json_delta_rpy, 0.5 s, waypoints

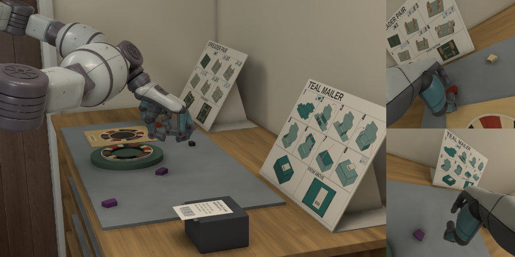R 733 -105 1011, 1 0 -100, 91 -41 1, 14, tips 24 34 133, 26 82 136, 9 54 93. L 733 476 913, -1 0 -100, -91 -42 0, 14, tips 24 -34 134, 26 -82 136, 9 -54 93. Base. Camera 611 -1756 1506, 11 96 -27, 99 -12 -2

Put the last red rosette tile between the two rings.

{"right": {"position": {"x": -0.3, "y": 0.3, "z": 0.7}, "thumb": {"thumb_x": 0.1, "thumb_y": 0.1, "thumb_z": 0.0}, "index": {"index_x": 0.1, "index_y": 0.0, "index_z": 0.0}, "middle": {"middle_x": -0.8, "middle_y": 0.5, "middle_z": -0.4}}, "left": {"position": {"x": 0.6, "y": -1.0, "z": -6.7}, "rotation": {"roll": 0.0, "pitch": -0.1, "yaw": 0.6}, "grip": 0.10, "thumb": {"thumb_x": 0.0, "thumb_y": -1.0, "thumb_z": 0.0}, "index": {"index_x": 0.0, "index_y": 2.0, "index_z": 0.0}, "middle": {"middle_x": 0.0, "middle_y": 0.0, "middle_z": 0.1}}}
